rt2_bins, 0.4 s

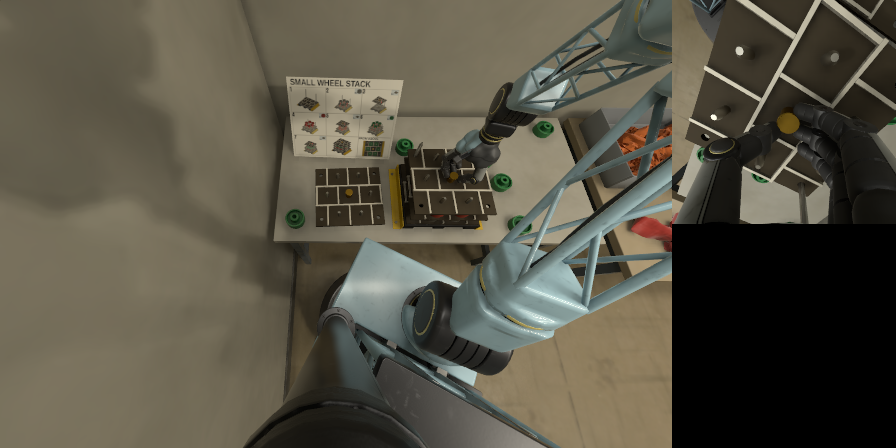R 551 42 181, -4 -5 -100, 58 81 -6, 14, tips 0 -15 174, 30 21 175, 0 22 175, -30 32 177. Base. Camera -12 227 868, 29 15 -94, 45 -89 0

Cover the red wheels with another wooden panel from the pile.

0 128 128 128 128 128 128 211 128 111 130 128 142 129 128 142 130 128 128 128 128 128 128
